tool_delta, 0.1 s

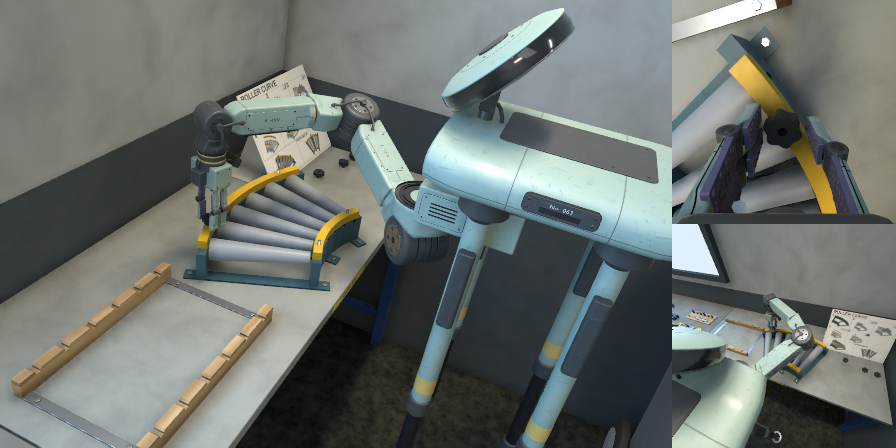R -197 767 1204, 0 100 0, -78 0 63, 44. Base. Camera 1668, 7 53 85, 99 -14 0

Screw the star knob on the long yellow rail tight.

R500500500500500488500 B500500500
